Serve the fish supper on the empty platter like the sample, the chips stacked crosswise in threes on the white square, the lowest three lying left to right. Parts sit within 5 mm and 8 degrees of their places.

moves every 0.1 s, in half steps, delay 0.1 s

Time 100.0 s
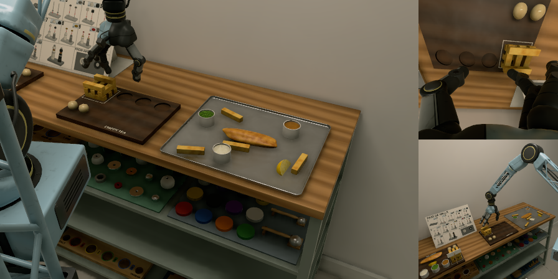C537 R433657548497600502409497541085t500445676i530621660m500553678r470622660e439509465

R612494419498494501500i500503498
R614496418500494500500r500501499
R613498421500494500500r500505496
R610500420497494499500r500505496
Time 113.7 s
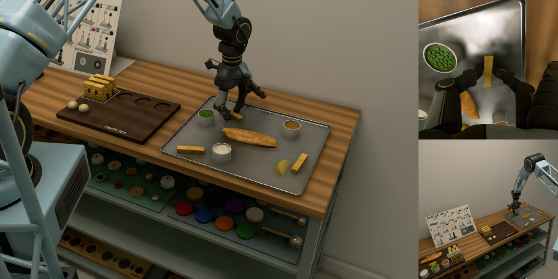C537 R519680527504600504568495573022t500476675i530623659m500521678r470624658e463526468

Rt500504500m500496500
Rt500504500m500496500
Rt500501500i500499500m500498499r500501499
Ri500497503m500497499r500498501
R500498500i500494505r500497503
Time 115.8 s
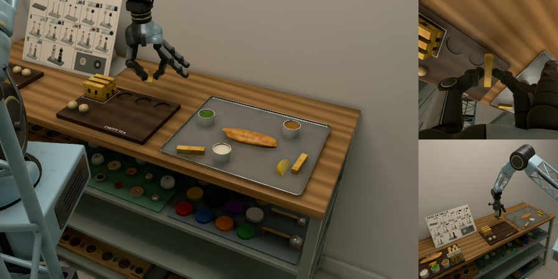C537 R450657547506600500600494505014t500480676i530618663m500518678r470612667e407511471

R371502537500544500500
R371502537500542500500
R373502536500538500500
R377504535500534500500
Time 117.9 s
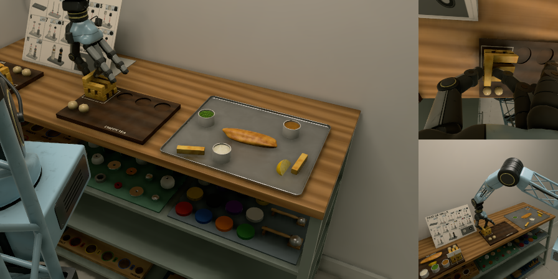C537 R402662561505600497590494457018t500478676i530618663m500519678r470611668e372525473

R532450472500508500500i500502498r500503498
R562460442500518500500i500504497r500510493
R589474420500526500500r500510492
R600486408500534500500
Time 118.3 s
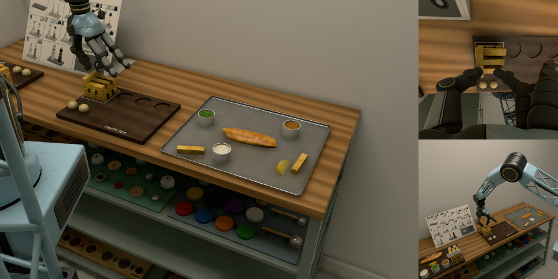C537 R408654555505600497588494452022t500476676i530618663m500522678r470612668e374518468

R603494406500540500500i500504496r500508493
R603496406500544500500i500503497r500505495
R605496405497546499500
R605496405497548499500r500505496
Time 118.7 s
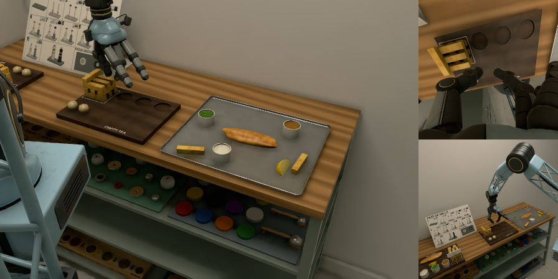C537 R428652537504600497572495431022t500476676i530623659m500522678r470621660e381508463

R602500404497550499500i500501499r500503497
R603500406499552498500
R604502403499550498500r500505496
R605504405500550500500r500503497e543492503
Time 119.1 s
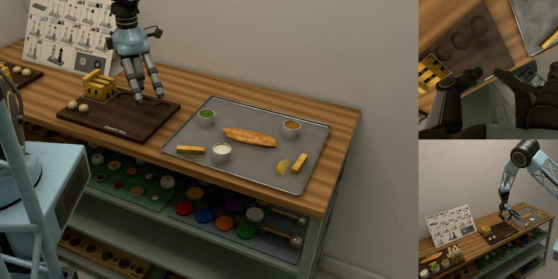C537 R448652517502600496544495410022t500476676i530624657m500522678r470620661e389503461

R605510405500546500500e548498507
R603516406497544499500r500504496e554504512
R600524405497538499500r500505496e565508515
R598532409499534498500r500505496
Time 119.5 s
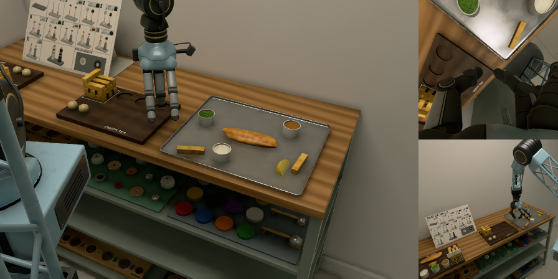C537 R472655496500600495509495401022t500476676i530625657m500522678r470620661e403502462

R584550421499526498500r500505496
R566564440499518498500r500502498
R537570466500510500500r500501499
R516564487500504500500
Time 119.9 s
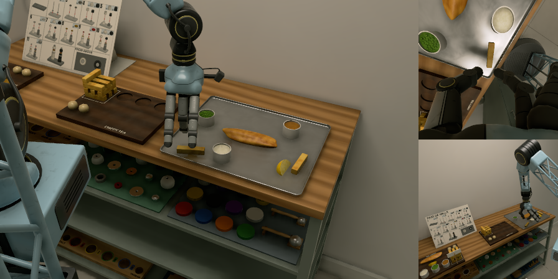C537 R486663482499600495493495400022t500476676i530625657m500522678r470624657e415506466

R501540497
hold
hold
hold
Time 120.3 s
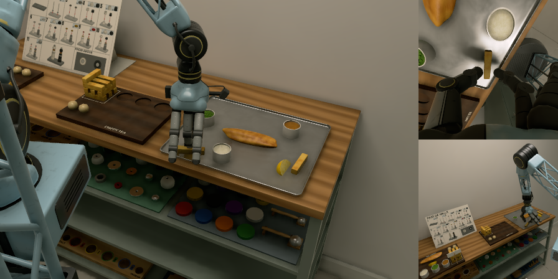C537 R488672481499600495491494401022t500476676i530625657m500522678r470625657e420511470

hold
R500516500
R500530500500502500500
R501538502
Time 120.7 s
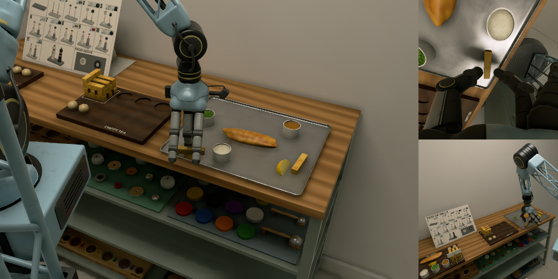C537 R488673481499600495491495401022t500476676i530625657m500522678r470625657e421512470

R501532502
R499522498
R499514498
hold
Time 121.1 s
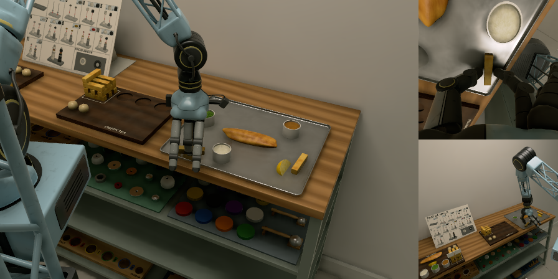C537 R488679481499600494490494401022t500476676i530625657m500522678r470625657e424516473

R502502499
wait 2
Rt500499500
Rt500504500m500496500
Rt500505500m500494500
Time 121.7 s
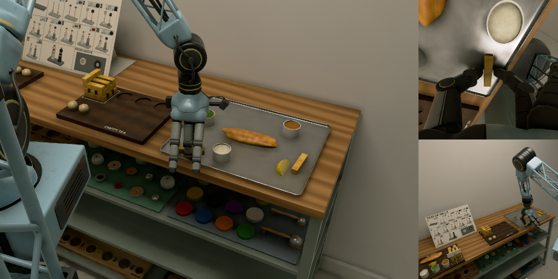C537 R488680481499600495490495401022t500476676i530625657m500522678r470625657e424516474

hold
Rt500505500m500494500
Rt500502499i500499501m500496498r500499501
Ri500495504m500496498r500496503
R498488501i500494505r500495504
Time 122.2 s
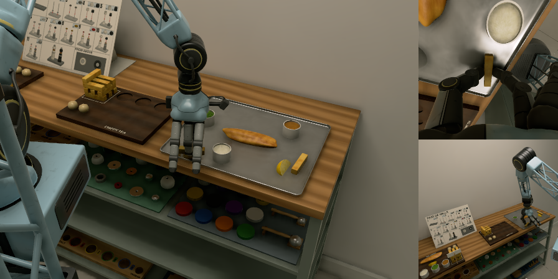C537 R488680481499600495490495401014t500480676i530624657m500518679r470625657e424516474

R498466501i500493505r500495505
R487440513500496500500t500502499i500495504r500493505
R469420533500492500500i500495504r500493505
R442418557500482500500
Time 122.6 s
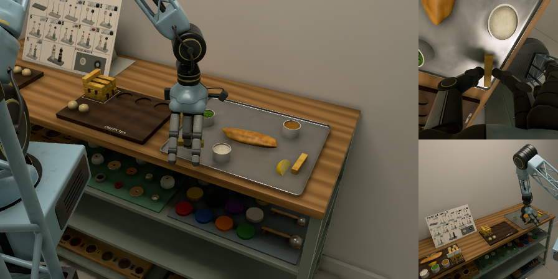C537 R487672482499600495492495400014t500480676i530617663m500517678r470617663e421512471

R421430576499472498500
R406450590499460498500i500498502r500499501
R402468598498454501500
R400480602498448501500
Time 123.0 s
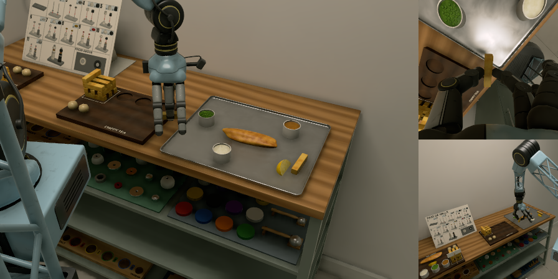C537 R471659498501600495513495401014t500480676i530614665m500517678r470614665e404505465

R400490599500444500500
R397496599501442502500
R397498599501442502500
R400500599501442502500e456520510
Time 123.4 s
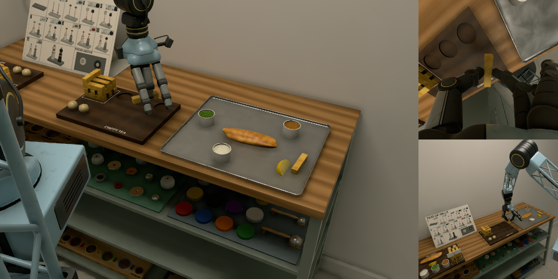C537 R451657518503600495550494413014t500480676i530613666m500517678r470613666e393506464

R400502599501442502500
R399504598501446502500
R402504598503452501500
R408508589503460501500
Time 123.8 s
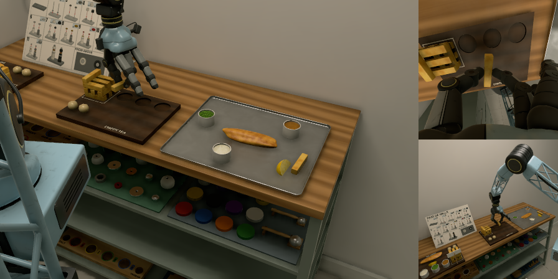C537 R431658538504600496579494439014t500480676i530613666m500517678r470613666e384511466

R419510580503468501500
R439516560500480500500
R463520539501490502500
R480522518501496502500
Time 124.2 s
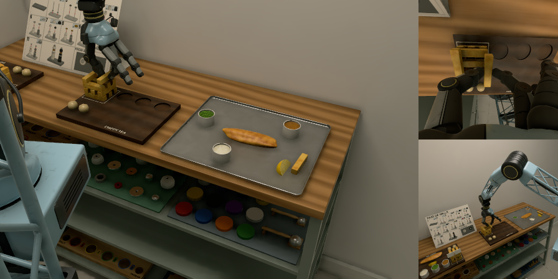C537 R416660552506600497590493456014t500480676i530613666m500517678r470613666e378518470

hold
hold
hold
hold
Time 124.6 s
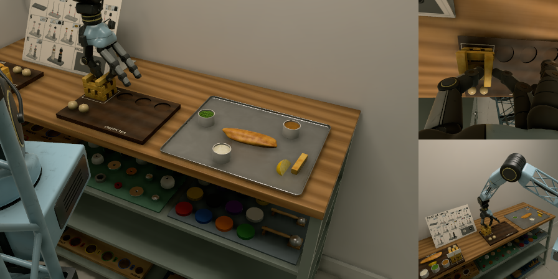C537 R414662554505600497590494457014t500480676i530613666m500517678r470613666e378521472

R501500502
hold
Rt500501500m500498500
R503502501500502500500t500501500m500499500
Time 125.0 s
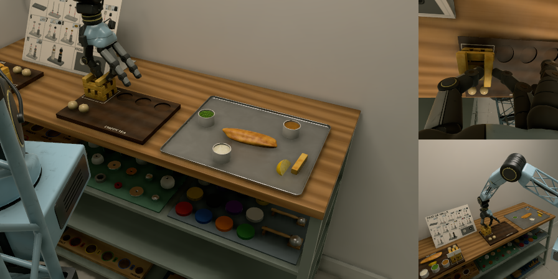C537 R414662554505600498590495457014t500480676i530613666m500517678r470613666e378521472

R504504502t500499500m500501500
Rt500499500
Rt500498500m500501500
Rt500498500m500502500
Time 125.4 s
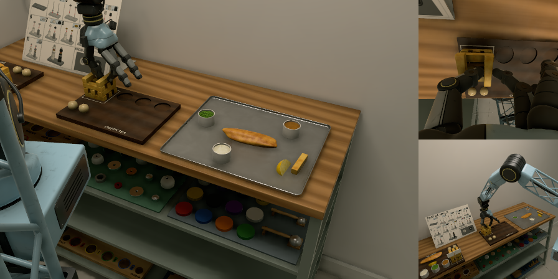C537 R415663554505600497590495456017t500479676i530613666m500519679r470613666e378521473

R500494500t500497500m500503500
R500486500t500498500i500502498r500502499
R500476500i500506495r500506495
R500470500i500509493r500508494
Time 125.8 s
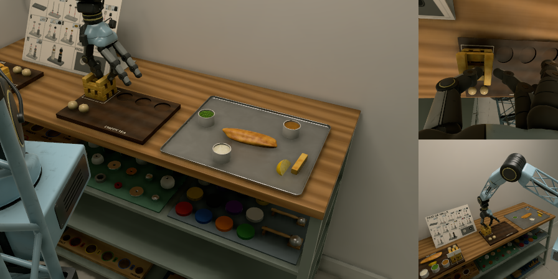C537 R415661554505600497590495456022t500476676i530614666m500521679r470615665e378521472

R500474500i500509493r500508494
Ri500506495r500506495
hold
Rr500502498
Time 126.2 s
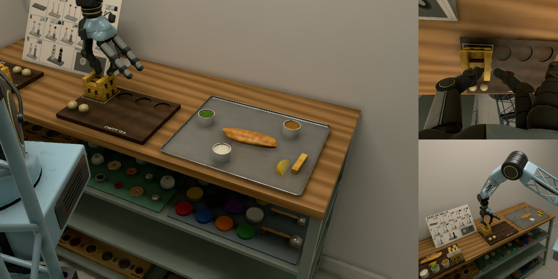C537 R415657554505600498590495456022t500476676i530623658m500522679r470622659e378518470

Ri500501499r500504496
R502496499t500499500m500501500
R510486493t500496500m500505500
R524476486500496500500t500492500m500508500r500505496
R554476469500490500500t500490500m500511500
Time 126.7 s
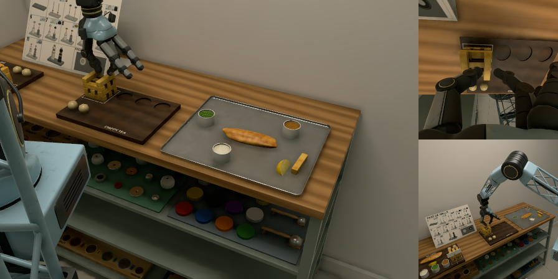C537 R415656554505600497590495456024t500475676i530624657m500523679r470622660e378517470

R583484452500484500500t500488500m500511500r500503497
R607492437500480500500t500488500m500512500
R615494431500476500500t500487500m500512500
R617496430500472500500t500487500m500512500
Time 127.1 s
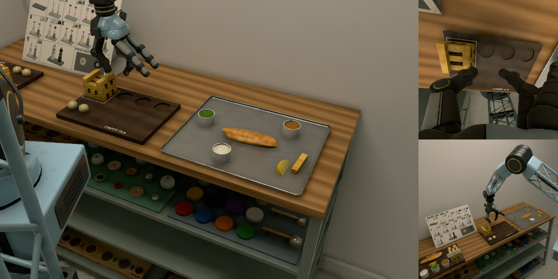C537 R430653546505600498594495465049t500463676i530624657m500535679r470625657e387510467

R618496432500468500500t500487500m500512500
R617498430498466501500t500488500m500511500
R619498429498466501500m500508499
R619500429500464500500
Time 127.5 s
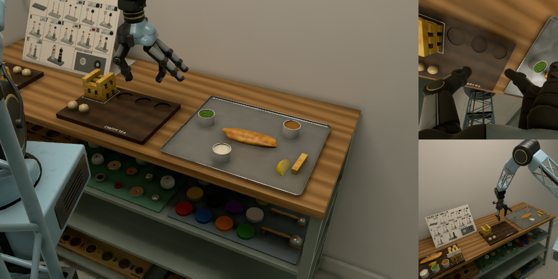C537 R453652532505600500599495486076t500449676i530624657m500549679r470625656e404503463

R619500429500462500500
R618498432500460500500
R617500430498460501500
R617500430498460501500
